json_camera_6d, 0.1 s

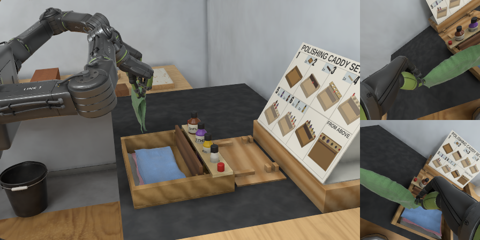R -123 -84 1194, 1 86 51, 97 -12 20, 0, tips 15 38 126, 17 51 126, 7 45 63, -10 43 56, -22 42 51. L -172 -158 1375, 5 94 33, -97 13 -21, 0, tips 15 -39 125, 16 -53 126, 6 -45 63, -10 -43 56, -22 -42 51. Base. Camera 591, -5 -92 -39
{"right": {"position": [-0.123, -0.084, 1.194], "rotation": [-0.234, -0.493, 0.838, 0.972, -0.125, 0.198], "gripper": 0.000, "thumb": [0.015, 0.038, 0.126], "index": [0.017, 0.051, 0.126], "middle": [0.007, 0.045, 0.063], "ring": [-0.010, 0.043, 0.056], "little": [-0.022, 0.042, 0.051]}, "left": {"position": [-0.172, -0.158, 1.375], "rotation": [0.246, 0.309, -0.919, -0.968, 0.131, -0.215], "gripper": 0.000, "thumb": [0.015, -0.039, 0.125], "index": [0.016, -0.053, 0.126], "middle": [0.006, -0.045, 0.063], "ring": [-0.010, -0.043, 0.056], "little": [-0.022, -0.042, 0.051]}, "base": [0.000, 0.000, 0.000]}

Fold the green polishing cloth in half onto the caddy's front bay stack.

{"right": {"position": [-0.125, -0.070, 1.161], "rotation": [-0.234, -0.483, 0.844, 0.972, -0.125, 0.198], "gripper": 0.000, "thumb": [0.015, 0.055, 0.120], "index": [0.019, 0.037, 0.120], "middle": [0.007, 0.045, 0.063], "ring": [-0.010, 0.044, 0.056], "little": [-0.021, 0.042, 0.050]}, "left": {"position": [-0.174, -0.144, 1.342], "rotation": [0.245, 0.308, -0.919, -0.968, 0.129, -0.215], "gripper": 0.000, "thumb": [0.016, -0.054, 0.120], "index": [0.019, -0.039, 0.121], "middle": [0.006, -0.045, 0.063], "ring": [-0.010, -0.043, 0.056], "little": [-0.022, -0.042, 0.051]}, "base": [0.000, 0.000, 0.000]}
